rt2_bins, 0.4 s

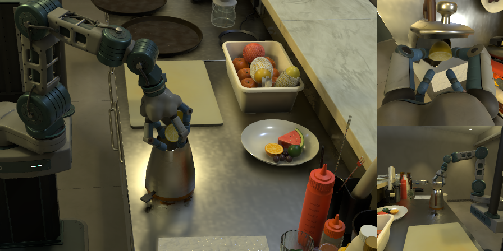R 305 471 194, 1 32 -95, 85 49 17, 58, tips 0 -42 157, 44 0 157, 0 34 155, -34 0 155. Camera 1668 256 1169, -82 15 -56, 15 99 5

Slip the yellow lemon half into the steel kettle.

0 128 128 127 128 128 128 162 128 124 129 135 126 129 128 129 128 127 128 128
